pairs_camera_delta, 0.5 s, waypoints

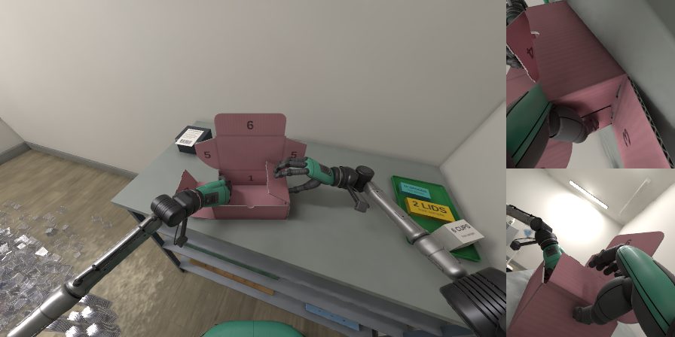R 99 45 565, -83 35 43, -55 -62 -56, 72, tips 15 9 125, 20 94 126, 4 97 125, -13 95 122, -27 94 108. L -114 70 635, -10 -23 97, -99 -2 -10, 0, tips 13 -40 124, 21 -53 125, 1 -51 125, -12 -50 121, -27 -48 109. Base. Head 0 40. Camera 533, 0 -71 -70

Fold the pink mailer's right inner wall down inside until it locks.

R: position x=-5 y=+10 z=+15 rotation rx=+0.8 ry=+11.1 rz=-11.0 grip=-9 thumb thumb_x=+0 thumb_y=+4 thumb_z=-1 index index_x=+0 index_y=-4 index_z=-1 middle middle_x=+0 middle_y=-5 middle_z=+0 ring ring_x=+0 ring_y=-6 ring_z=+0 little little_x=+0 little_y=-2 little_z=+1 | L: position x=-3 y=+4 z=+9 rotation rx=+1.4 ry=-0.1 rz=+0.1 thumb thumb_x=+7 thumb_y=-38 thumb_z=-22 index index_x=-1 index_y=+19 index_z=-10 middle middle_x=+3 middle_y=+11 middle_z=-6 ring ring_x=+1 ring_y=+4 ring_z=-2 little little_x=+0 little_y=+0 little_z=+0 | base forward=+0 left=+0 turn_left=+0.0 | head pan=+0.2 tilt=+0.0
